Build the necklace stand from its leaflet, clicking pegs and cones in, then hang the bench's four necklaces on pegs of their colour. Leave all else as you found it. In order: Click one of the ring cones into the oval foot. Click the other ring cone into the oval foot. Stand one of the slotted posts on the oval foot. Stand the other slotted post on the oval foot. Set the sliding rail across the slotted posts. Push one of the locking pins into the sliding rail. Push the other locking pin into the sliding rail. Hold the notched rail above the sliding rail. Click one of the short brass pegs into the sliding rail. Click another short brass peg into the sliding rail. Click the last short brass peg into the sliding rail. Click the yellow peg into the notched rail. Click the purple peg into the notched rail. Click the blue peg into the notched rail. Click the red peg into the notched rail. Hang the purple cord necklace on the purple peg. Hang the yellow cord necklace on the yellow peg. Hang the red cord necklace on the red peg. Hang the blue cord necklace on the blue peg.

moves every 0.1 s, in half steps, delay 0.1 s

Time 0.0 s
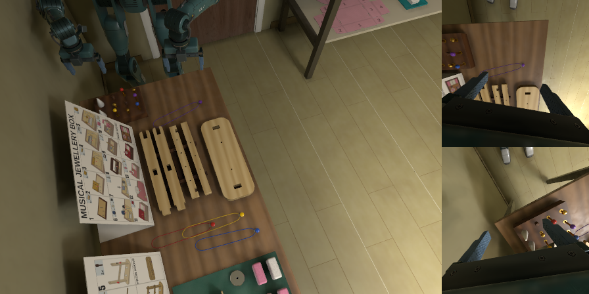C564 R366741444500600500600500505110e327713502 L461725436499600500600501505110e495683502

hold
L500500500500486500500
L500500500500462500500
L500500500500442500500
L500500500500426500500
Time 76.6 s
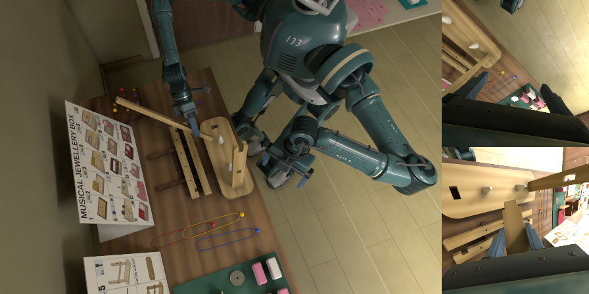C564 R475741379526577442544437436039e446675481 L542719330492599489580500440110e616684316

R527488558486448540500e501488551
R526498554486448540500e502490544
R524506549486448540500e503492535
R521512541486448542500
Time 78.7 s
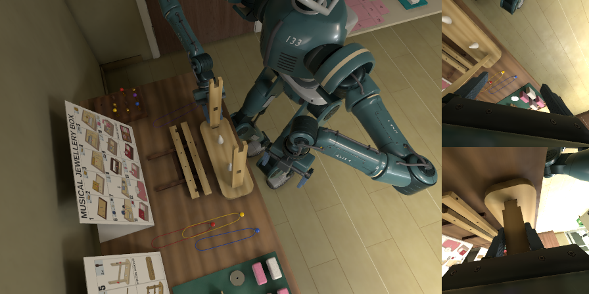C564 R490756397519580443595500533039e446680489 L541719330492599489580500440110e616684316

R502502493497500499500
R500502496493500498500
R498502501486500497500
R498504505483500494500
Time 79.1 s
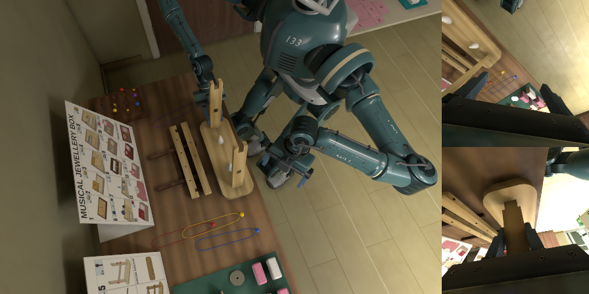C564 R490756397520578441595501533039e446683491 L541719330492599489580500440110e616684316

R497506510485500495500
R497508510490500497500
hold
hold
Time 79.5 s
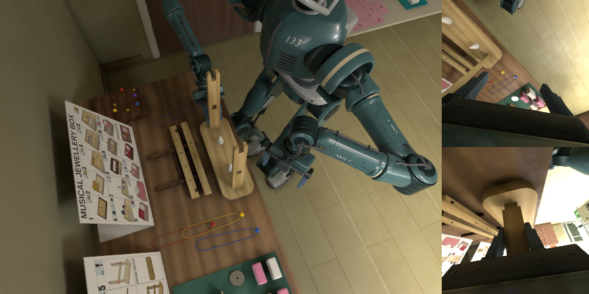C564 R490758398523571433594501533039e447687497 L541719330492599489580500440110e616684316

hold
R497516503
R498526505
R498520505
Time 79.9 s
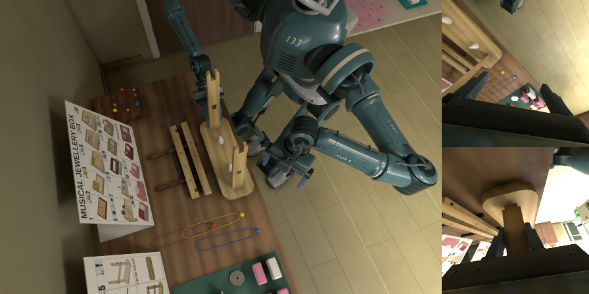C564 R490759398523571433594501533039e447689497 L542719330492599489580500440110e616684316

hold
hold
hold
R499504503
R499500503503500501523
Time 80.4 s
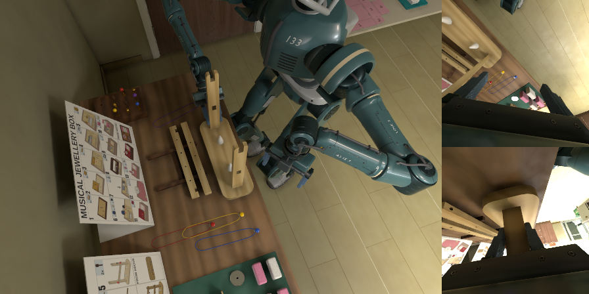C564 R490760398523570432594500533039e447690497 L542719330492599489580500440110e616684316

hold
hold
hold
hold
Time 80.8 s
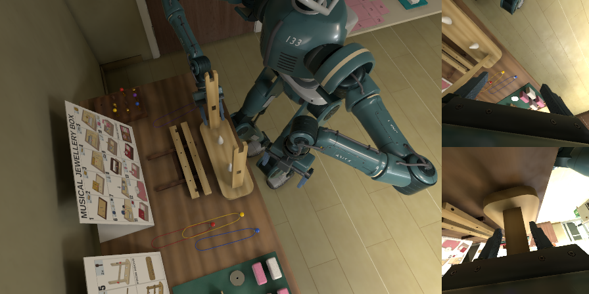C564 R489760399523571433594500533062e447689497 L541719330492599489580500440110e616684316

hold
hold
hold
hold
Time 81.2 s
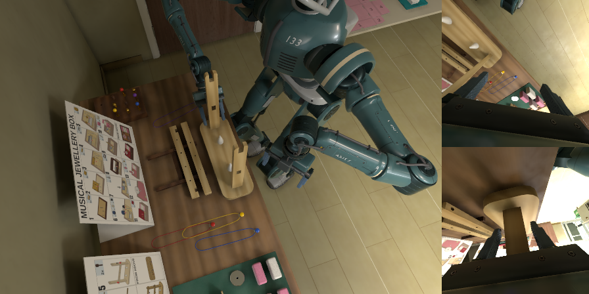C564 R489760399523571433594501533062e447689497 L541719330492599489580500440110e616684316

hold
hold
hold
hold
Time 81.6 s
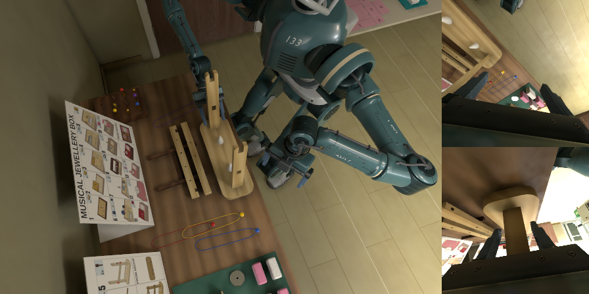C564 R489760399523571433594501533062e447689497 L541719330492599489580500440110e616684316

hold
hold
hold
hold
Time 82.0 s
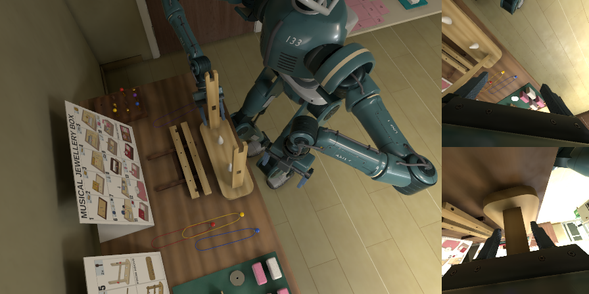C564 R489760399523571433594501533062e447689497 L541719330492599489580500440110e616684316

hold
hold
hold
R495482515
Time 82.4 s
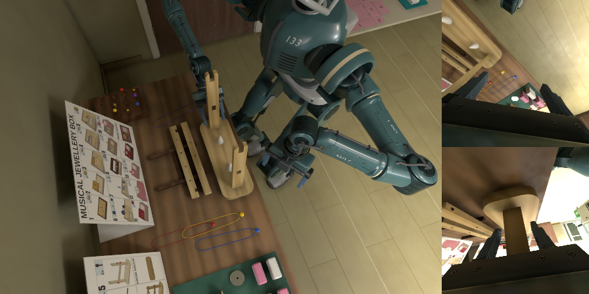C564 R489760399523571433594501533062e447689497 L541719330492599489580500440110e616684316

R489466532500502500476
R475464540500508496500
R460472540504518490500e514454551 Le500500500
R436494529509532484500
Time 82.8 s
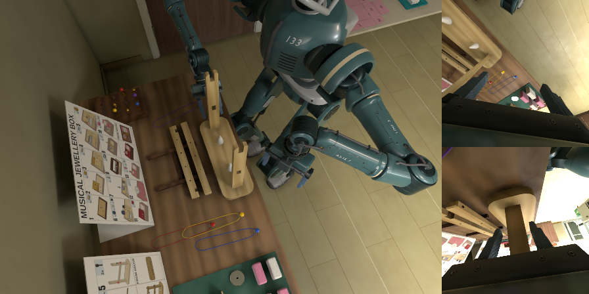C564 R485754405521571433596498528048e449681507 L541719330492599489580500440110e616684316

R419518519512546476500
R411528514513552473500
R410524512511554474500
R422510509508552471500
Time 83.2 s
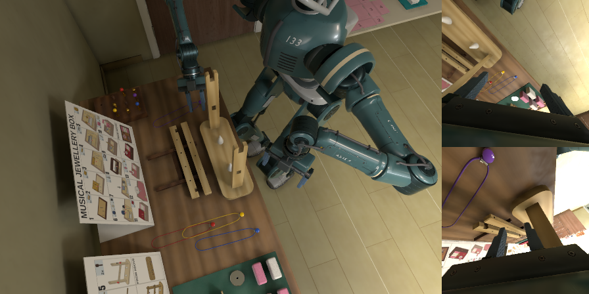C564 R470757409512573433598482499038e451681511 L541719330492599489580500440110e616684316

R434498507505550468500
R445490502503546471500
R456490502504536477500e499494503
R475494501501520487500e498494501
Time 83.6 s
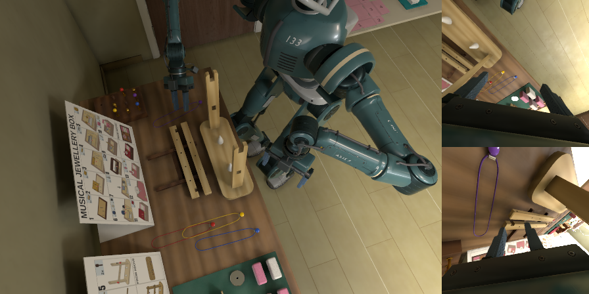C564 R455757411504575434585462462038e452682514 L541719330492599489580500440110e616684316

R491498499500508496500e499496498
hold
hold
hold
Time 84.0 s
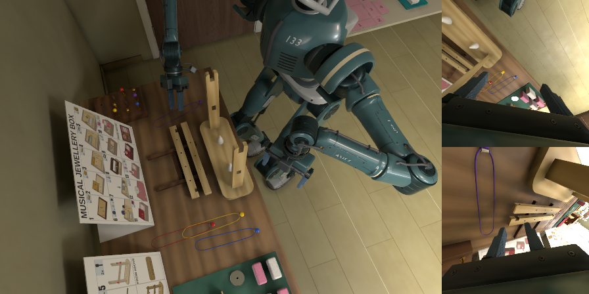C564 R452756411502575434578457454038e452681514 L541719330492599489580500440110e616684316

B502503497
B503507492
B505511487
B508516482
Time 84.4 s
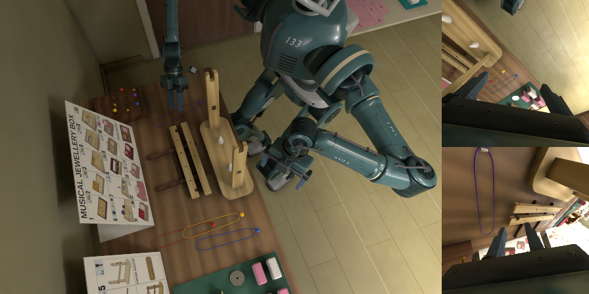C564 R452756410501575434577458453038e453681514 L540719329492599489579500439110e615684314

B510520477
B512524473
B513527469
B515530465
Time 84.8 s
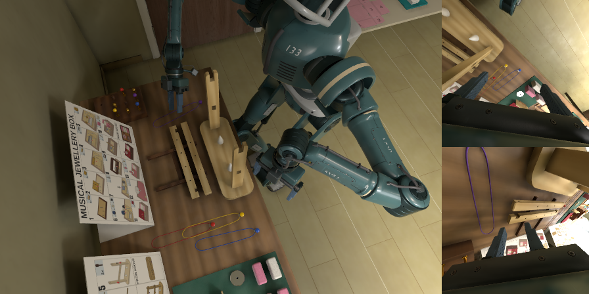C564 R451756409496575434574458447038e459681512 L533719321491599490575500433110e607684302

B516532462
B518534460
B518535458
B519536457
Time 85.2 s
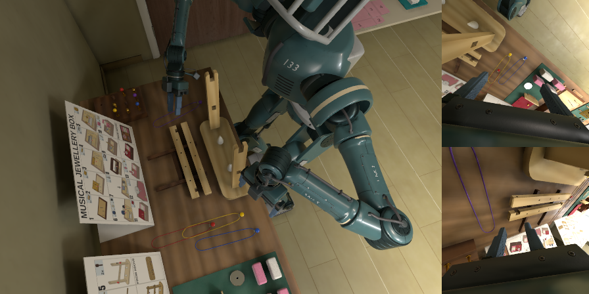C564 R449756406489575435567458439038e469681508 L520719309490599491566500425110e592684283

B519537457
B519536458
B518535458
B517534460
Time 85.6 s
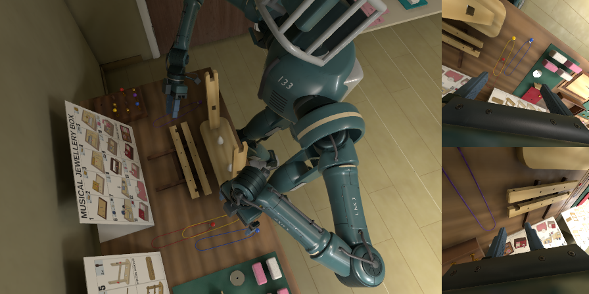C564 R447756404480575437558458431038e480681502 L504719298489599492556500417110e572684263

B516532463
B515529466
B513526469
B511523473
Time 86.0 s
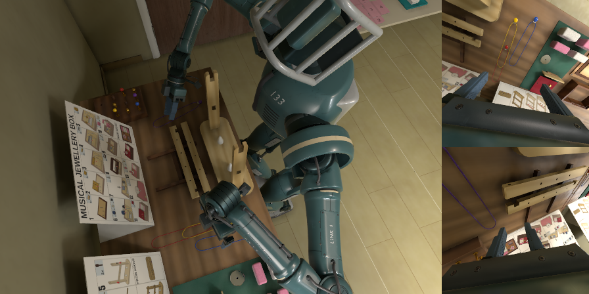C564 R444756402473575440550458425038e489681496 L490719291488599494546500411110e553684247

B509519478
B507514483
B505510488
B503506494
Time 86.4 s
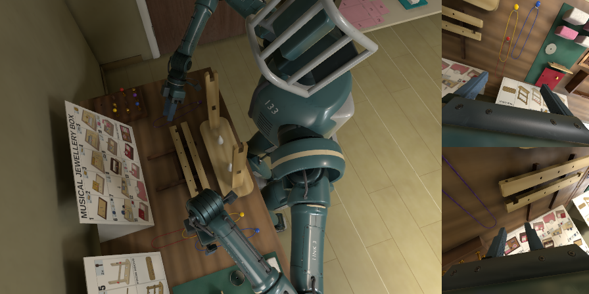C564 R443756401469575442545458422038e494681491 L481719287488599494540500408110e539684238

hold
hold
hold
hold
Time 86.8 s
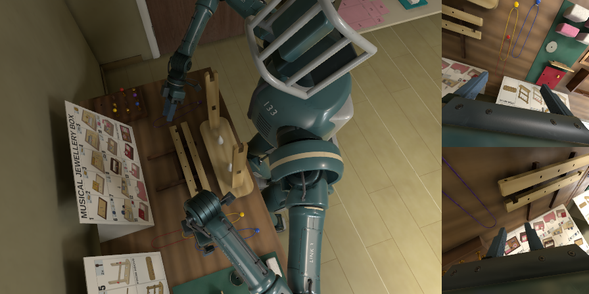C564 R443756401469575442545458421038e494681491 L481719287487599494540500408110e539684238

hold
R489492487497512482500
R481486473496526463500
R496486458497534454500
R520492453495536450500
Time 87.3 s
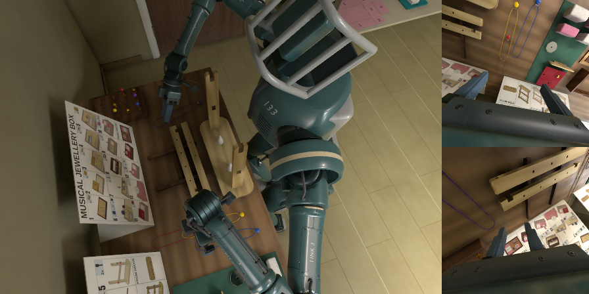C564 R441755398474578443531451419038e490679488 L481719287487599494540500408110e539684238

R537498453495538448500e468492468
R547502451494538446500e470492467
R552504452494538446500
R553506453495538448500
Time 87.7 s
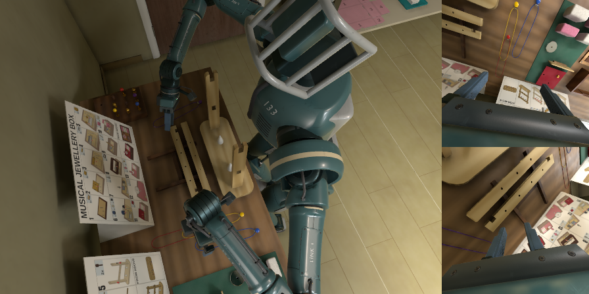C564 R448754388490583445487445418038e483678480 L481719287487599494540500408110e539684238

R551508454495538448500
R548512457494538446500
R543514462494538446500
R542516464495538448500e487520484
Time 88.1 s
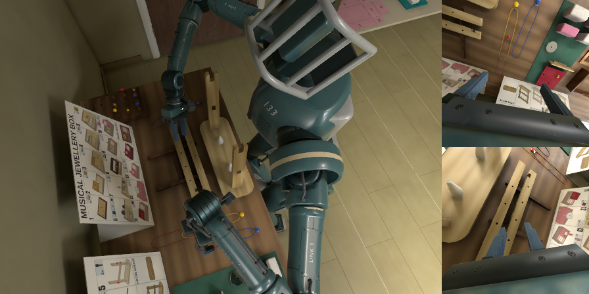C564 R459756378507582443444456430038e478680474 L481719287487599494540500408110e538684238

R537518468493538449500e492526486 Le500498500
R533520470493536449500
R529524476493534451500
R524524480496532457500
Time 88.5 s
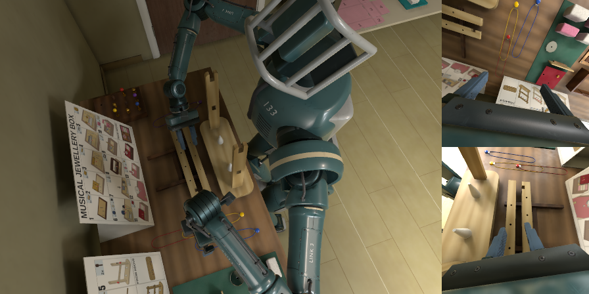C564 R467760371521573435414482452038e476686471 L481718287487599494540500408110e538684238

R515512488498520473500
R505504496499506492500
hold
hold
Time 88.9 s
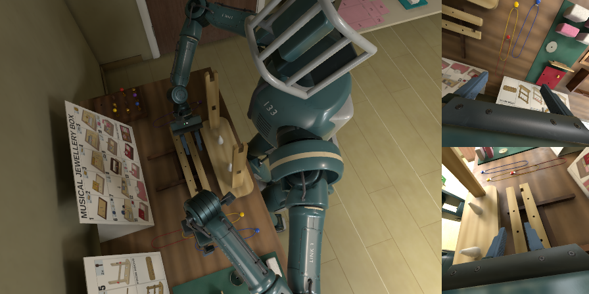C564 R471763368525567430406501467038e477692471 L481719287487599494540500408110e539684238

R506514487501498502500
R512530471
R512534465501498502500
R509530468
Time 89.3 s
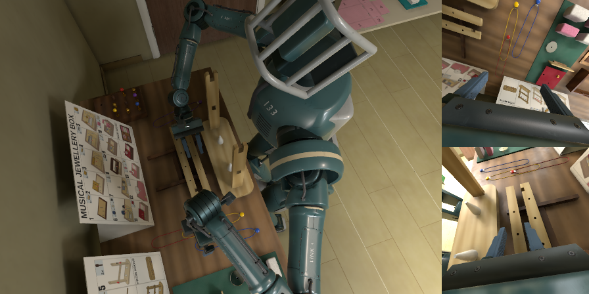C564 R472766365525567430406500466038e475694468 L481719287487599494540500408110e539684238

R510528472
R510526477
R505516485
hold
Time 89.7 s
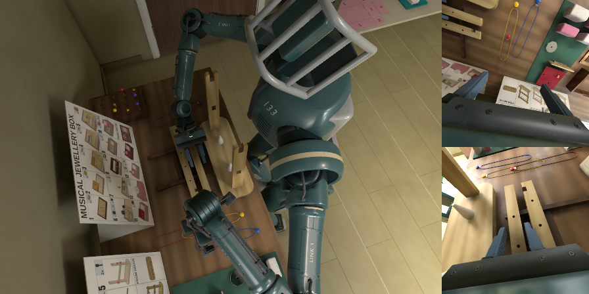C564 R474772359525568431406499465038e472698461 L481719287487599494540500408110e539684238

hold
hold
R500502500500500500462
hold
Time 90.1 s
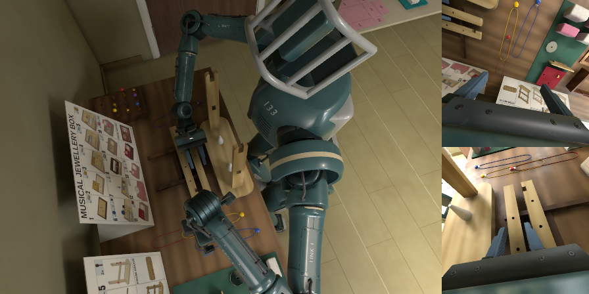C564 R474773358525568431406498465038e472698460 L481719287487599494540500408110e539684238

hold
R503500501
hold
hold
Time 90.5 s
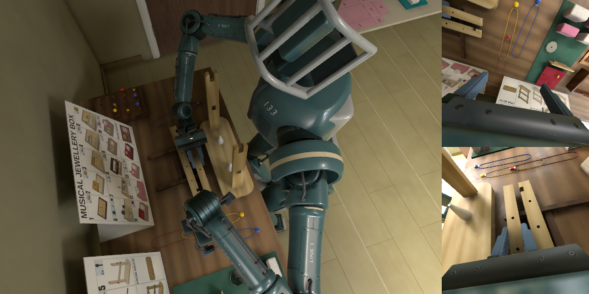C564 R474773358525568431406499465025e472698460 L481719287487599494540500408110e539684238

R500500500
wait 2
R500478500
R498458501499500503500
R487454505497496520500e495450509
R474462510494492539500e496440512
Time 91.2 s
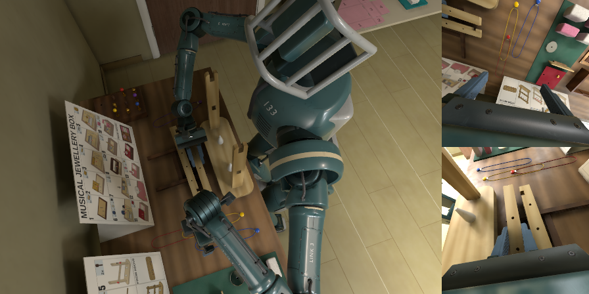C564 R474769358524568430406498465025e472695461 L481719287487599494540500408110e539684238

R464470512489488554500e497432508
R458470512484490558500e495424493
R447450512471508541500e513460527
R434432513455526522500e544534577 Le502500499
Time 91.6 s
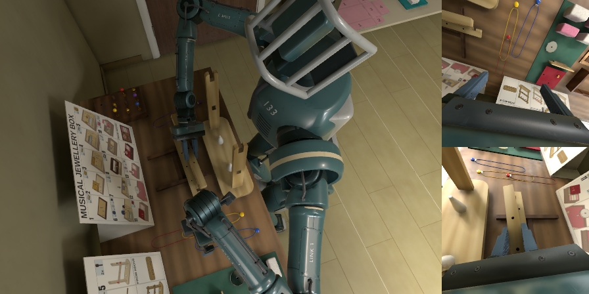C564 R467761360504567426416462461025e471680462 L481718287487599494540500408110e539684238

R422430525452534515500e569582598
R414436538456536515500e565570577
R411440548460534518500e552540555
R412442554463532521500e539518538
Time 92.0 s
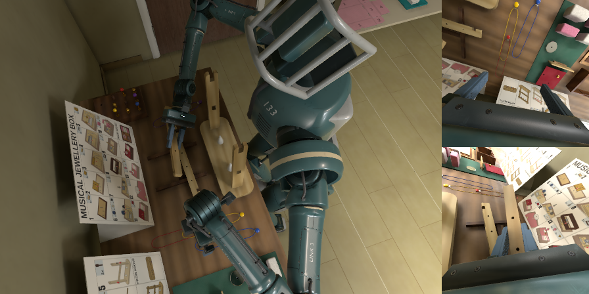C564 R448745367474535410419441500025e485692481 L481718287487599494540500408110e539684238

R414446566472522533500e525500525
R422450574482512546500e516486518
R430456579489502554500
R436462583495498558500
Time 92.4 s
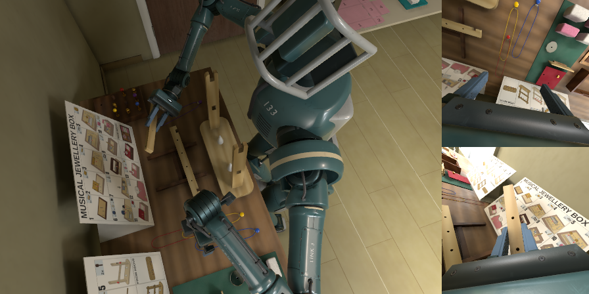C564 R433735379458510410436426522025e488691485 L481719287488599494540500408110e539684238

R442474587502490559500
R445484589508484559500
R450498585515480554500
R457512577520476550500
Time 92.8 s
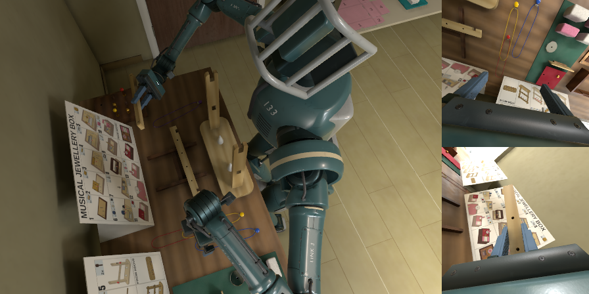C564 R418729401466492406477404516025e487688484 L481719287487599494540500408110e539684238

R471524563520474539500
R487530544518476525500
R498520522511486513500
R500506506
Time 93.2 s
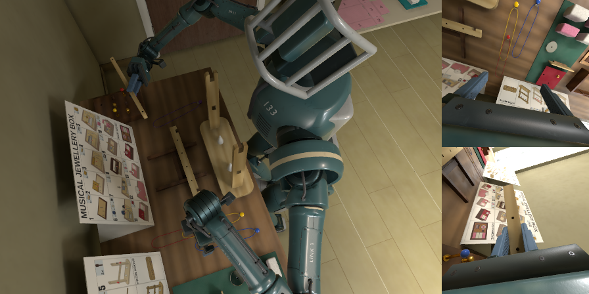C564 R413734413486499401500400501025e482691478 L481719287487599494540500408110e539684238

hold
hold
B497500498
B487502490
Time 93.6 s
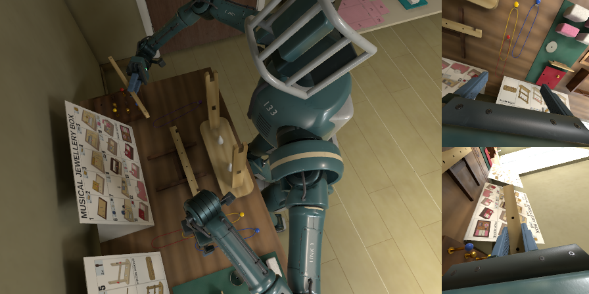C564 R413734413486500401501400500025e482691478 L481719287488599494540500408110e539684238

B473505478
B459507466
B450509457
B444511453
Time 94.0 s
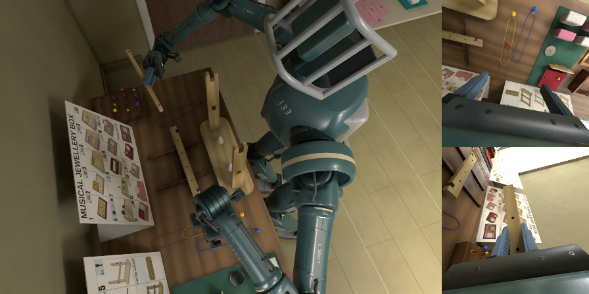C564 R434734425477500403501400500025e508691483 L489719293487599496531500405110e542684238

B442512452
B446511455
B454509461
R498502501500498500500 B465506470
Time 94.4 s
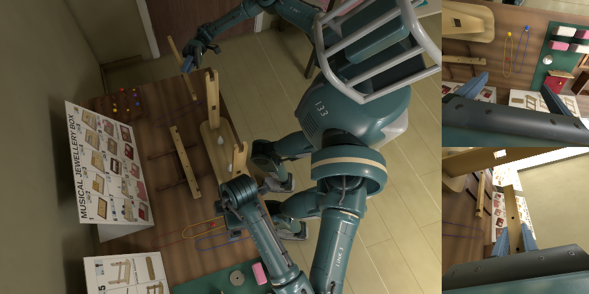C564 R466734437463500407501400500025e548691485 L503718299486599497518500402110e548684238

B479503482
R497502499
hold
R496502500
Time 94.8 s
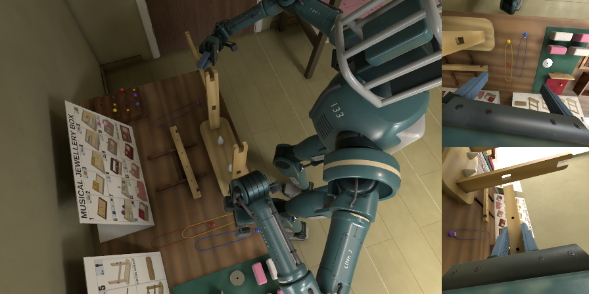C564 R474734439461500408501400500025e557691484 L506718300486599498515500401110e549684238

hold
hold
hold
R504500490
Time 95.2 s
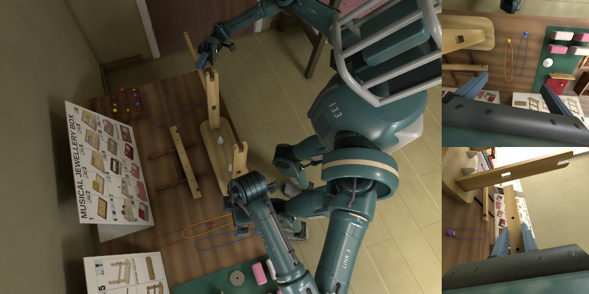C564 R473734439461500408501400500025e556691484 L506719300486599498515500401110e549684238

R510500481
R509498479
R509500484500502500500
R504500490
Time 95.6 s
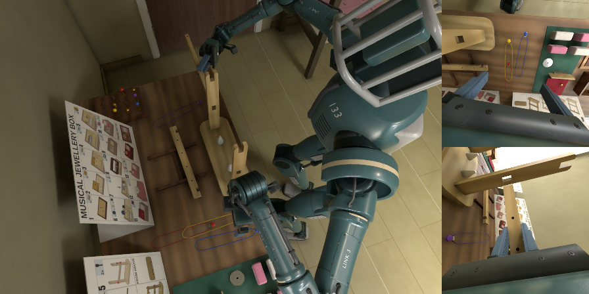C564 R475734436461500408501400500025e557690485 L506719300486599498515500401110e549684238

hold
hold
hold
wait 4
R506500487
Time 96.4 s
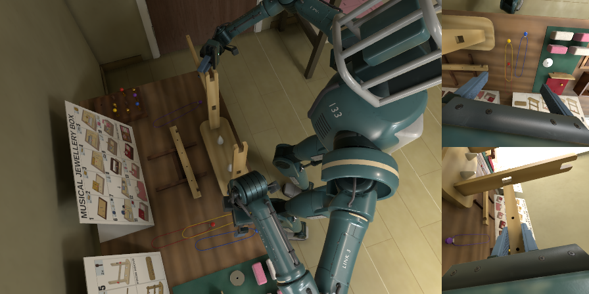C564 R475734435461500408501400500025e558690486 L506719300486599498515500401110e549684238

R509502473498500501500
R510502472
R508502477
R508500482
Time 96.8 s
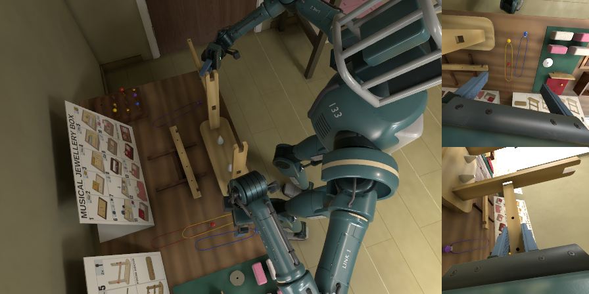C564 R477735430460499408501400501025e559690486 L506719300486599498515500401110e549684238

R506498483
R503500486
R502500488
R503500492
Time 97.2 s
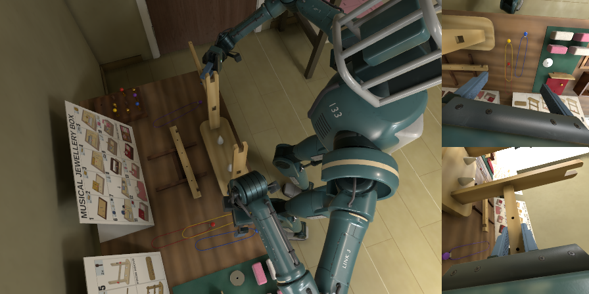C564 R478735427460499408501400501025e560690487 L506719300486599498515500401110e549684238

R507500495
R504500494
R502500493
hold
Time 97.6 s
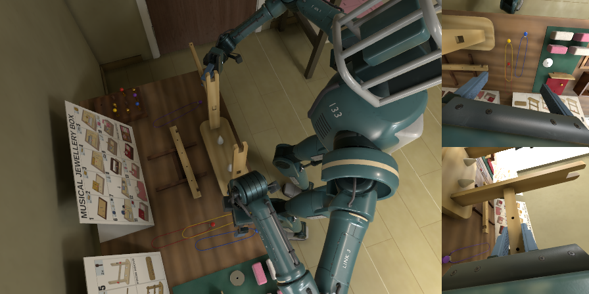C564 R479735425460499408501400501025e560690487 L506719300486599498515500401110e549684238

hold
hold
R507500480
R514500458
R518498448
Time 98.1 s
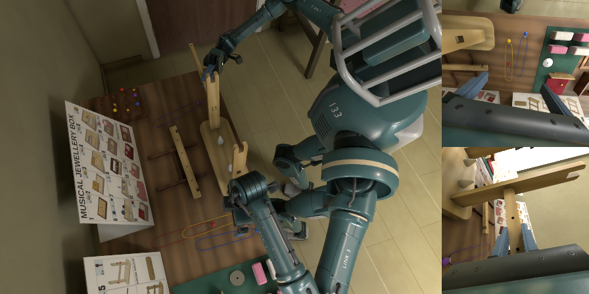C564 R479735423461499408501400501025e560690487 L506719300486599498515500401110e549684238

R520500447
R521500444500498500500
R519500445e491500495
R517500450
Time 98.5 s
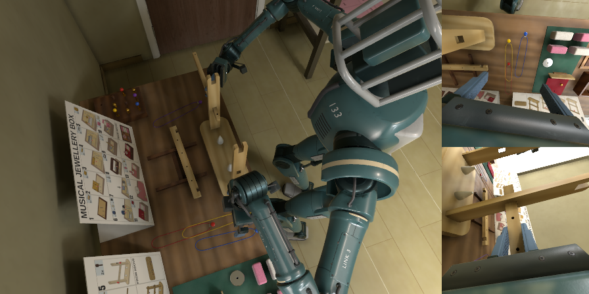C564 R484735412461498408501400501025e561691487 L506719300486599498515500401110e549684238

R514500460
R510500477
hold
hold
